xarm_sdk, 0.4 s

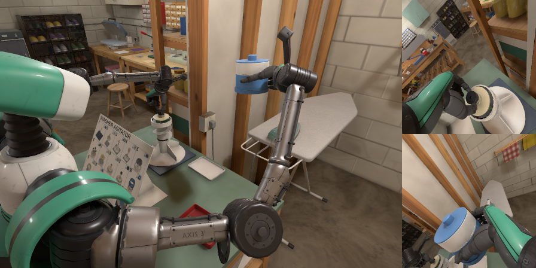R 625 -152 522, 8 93 -37, 100 -9 -1, 91, tips 15 -11 123, 20 95 126, 3 95 126, -13 93 122, -28 94 107. L 587 328 268, 1 1 -100, -12 -99 -1, 18, tips 14 -23 125, 15 -68 127, 6 -43 74, -10 -40 66, -21 -39 60. Base. Camera -12 -541 738, 61 61 -50, 71 -71 0
right.set_servo_cartesian([625.4, -152.4, 522.2, -177.8, -68.4, 82.9])
right.set_gripper_position(806)
right.move_thumb(14.6, -10.8, 123.4)
right.move_index(20.0, 95.4, 126.2)
right.move_middle(3.2, 95.1, 126.2)
right.move_ring(-13.0, 92.9, 122.0)
right.move_little(-27.8, 94.1, 107.3)
left.set_servo_cartesian([587.3, 328.4, 268.1, -179.6, -0.3, -7.1])
left.set_gripper_position(156)
left.move_thumb(14.2, -23.0, 124.7)
left.move_index(14.7, -67.9, 126.6)
left.move_middle(6.1, -43.4, 73.9)
left.move_ring(-9.6, -40.1, 65.7)
left.move_little(-21.2, -38.6, 59.6)
base.move(0.0, 0.0, 0.0)

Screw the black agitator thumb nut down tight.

right.set_servo_cartesian([624.1, -151.9, 523.1, -177.9, -68.5, 83.0])
right.set_gripper_position(675)
right.move_thumb(16.1, 24.2, 127.4)
right.move_index(19.9, 75.6, 127.2)
right.move_middle(3.9, 83.2, 125.2)
right.move_ring(-12.9, 89.0, 122.2)
right.move_little(-27.8, 94.9, 107.4)
left.set_servo_cartesian([585.5, 328.3, 268.2, -179.6, -0.2, -21.0])
left.set_gripper_position(2)
left.move_thumb(15.7, -41.6, 120.5)
left.move_index(17.7, -50.9, 121.6)
left.move_middle(6.1, -43.6, 69.4)
left.move_ring(-9.6, -40.2, 61.1)
left.move_little(-20.2, -40.2, 55.0)
